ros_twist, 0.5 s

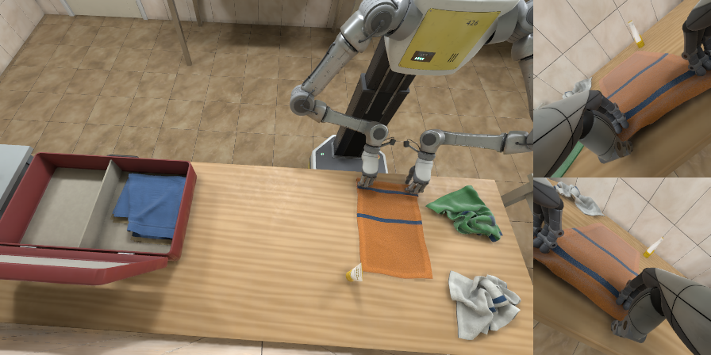R 393 -123 20, 7 -1 -100, 99 -8 7, 28, tips 15 28 134, 25 73 135, 6 72 135, -11 74 132. L 412 72 20, 8 -1 -100, -99 8 -8, 22, tips 15 -31 134, 25 -70 135, 7 -70 135, -11 -71 131. Base. Camera 969 -557 1117, -45 -2 -89, -6 100 1

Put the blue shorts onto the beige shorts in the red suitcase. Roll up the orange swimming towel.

right_twist: {linear: {x: 0.003, y: 0.002, z: -0.003}, angular: {x: 0.00, y: 0.00, z: 0.00}}
right_gripper: {position: 0.019}
right_thumb: {thumb_x: 0.002, thumb_y: 0.010, thumb_z: 0.001}
right_index: {index_x: 0.000, index_y: -0.011, index_z: 0.001}
right_middle: {middle_x: 0.001, middle_y: -0.009, middle_z: -0.001}
right_ring: {ring_x: 0.000, ring_y: -0.012, ring_z: 0.000}
left_twist: {linear: {x: 0.004, y: 0.001, z: -0.002}, angular: {x: 0.00, y: 0.00, z: 0.00}}
left_gripper: {position: 0.013}
left_thumb: {thumb_x: 0.002, thumb_y: -0.010, thumb_z: 0.000}
left_index: {index_x: 0.000, index_y: 0.010, index_z: 0.000}
left_middle: {middle_x: 0.000, middle_y: 0.011, middle_z: -0.001}
left_ring: {ring_x: 0.000, ring_y: 0.011, ring_z: 0.000}
cmd_vel: {linear: {x: 0.000, y: 0.000}, angular: {z: 0.000}}
